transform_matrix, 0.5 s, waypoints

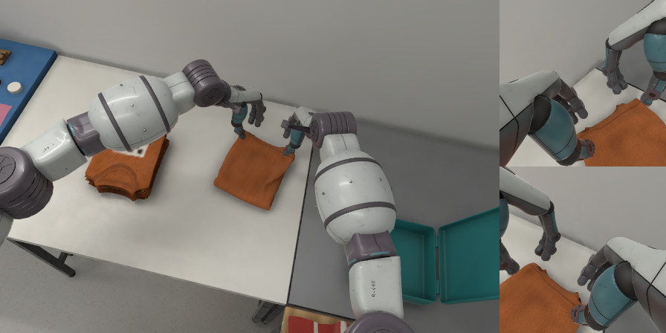R 897 -450 92, -10 24 -97, 99 -3 -11, 38, tips 21 29 154, 30 87 155, 6 87 154. L 925 -329 95, -18 -18 -97, -87 48 7, 40, tips 21 -28 153, 30 -88 154, 6 -88 154. Base. Camera 311 -360 986, 48 1 -88, 15 -99 7
right matrix: 0.059 0.994 -0.096 0.897 0.970 -0.034 0.241 -0.450 0.236 -0.107 -0.966 0.092; gripper: 0.038; thumb: 0.021 0.029 0.154; index: 0.030 0.087 0.155; middle: 0.006 0.087 0.154
left matrix: -0.454 -0.873 -0.179 0.925 -0.856 0.483 -0.184 -0.329 0.247 0.070 -0.966 0.095; gripper: 0.040; thumb: 0.021 -0.028 0.153; index: 0.030 -0.088 0.154; middle: 0.006 -0.088 0.154
base: 0.000 0.000 0.000

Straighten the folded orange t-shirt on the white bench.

right matrix: 0.062 0.996 -0.070 0.884 0.970 -0.043 0.239 -0.446 0.235 -0.083 -0.968 0.091; gripper: 0.041; thumb: 0.021 0.027 0.153; index: 0.030 0.089 0.155; middle: 0.006 0.089 0.154
left matrix: -0.452 -0.878 -0.155 0.913 -0.857 0.476 -0.198 -0.326 0.248 0.044 -0.968 0.093; gripper: 0.042; thumb: 0.021 -0.026 0.153; index: 0.030 -0.089 0.154; middle: 0.006 -0.089 0.154
